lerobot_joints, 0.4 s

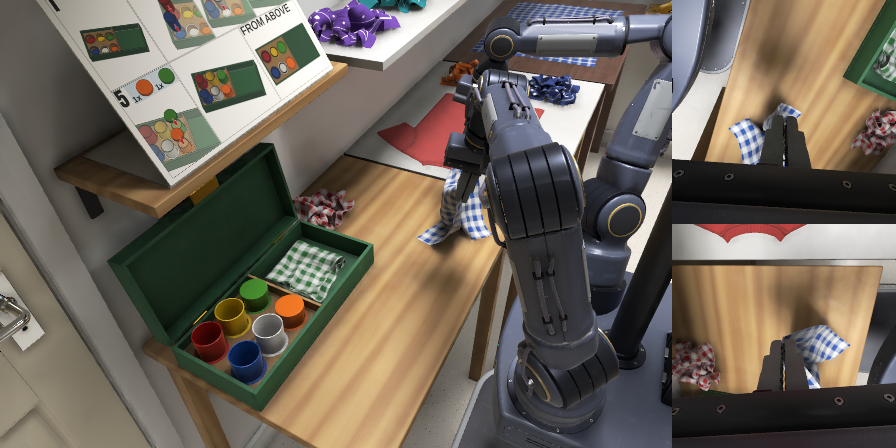R joints -38 -8 -27 104 -26 76 -80, 373 -273 206, 21 1 -98, -98 -6 -21, 2. L joints -36 19 28 97 -29 80 -3, 310 -40 205, 21 0 -98, 94 28 20, 2. Torso joints 330. Base. Camera 93 744 802, 42 -65 -64, -87 -49 -8
{"right_j1.pos": -37.7, "right_j2.pos": -8.3, "right_j3.pos": -26.7, "right_j4.pos": 103.7, "right_j5.pos": -25.8, "right_j6.pos": 76.2, "right_j7.pos": -80.2, "right_grip.pos": 2, "left_j1.pos": -36.0, "left_j2.pos": 19.0, "left_j3.pos": 27.9, "left_j4.pos": 97.4, "left_j5.pos": -28.9, "left_j6.pos": 80.3, "left_j7.pos": -3.5, "left_grip.pos": 2, "t1.pos": 330.4, "forward.pos": 0.0, "left.pos": 0.0, "turn_left.pos": 0.0}

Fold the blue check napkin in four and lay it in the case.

{"right_j1.pos": -41.0, "right_j2.pos": -17.4, "right_j3.pos": -20.4, "right_j4.pos": 102.8, "right_j5.pos": -29.1, "right_j6.pos": 87.3, "right_j7.pos": -73.2, "right_grip.pos": 4, "left_j1.pos": -37.7, "left_j2.pos": 16.5, "left_j3.pos": 30.3, "left_j4.pos": 92.4, "left_j5.pos": -28.6, "left_j6.pos": 88.0, "left_j7.pos": -10.8, "left_grip.pos": 3, "t1.pos": 331.0, "forward.pos": 0.0, "left.pos": -0.1, "turn_left.pos": 0.0}
